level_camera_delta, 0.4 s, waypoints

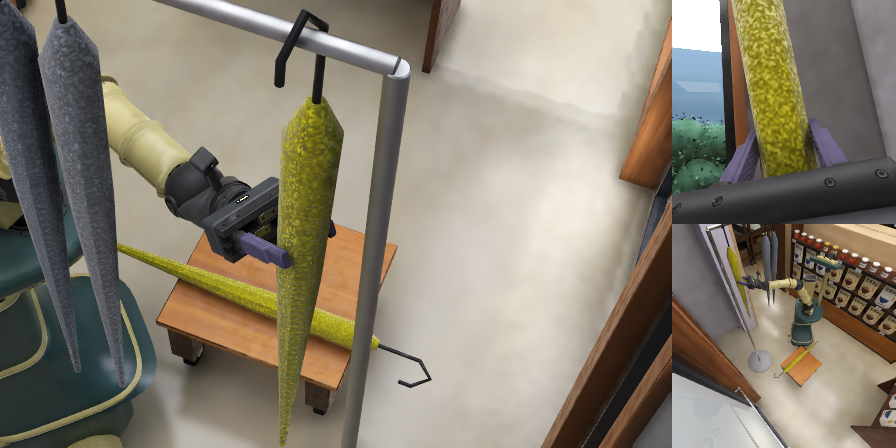R 4 1073 655, 61 -49 -62, -74 -8 -67, 57. Camera 2527, 3 84 54, 100 -4 0

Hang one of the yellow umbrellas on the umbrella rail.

R500502500500500500490
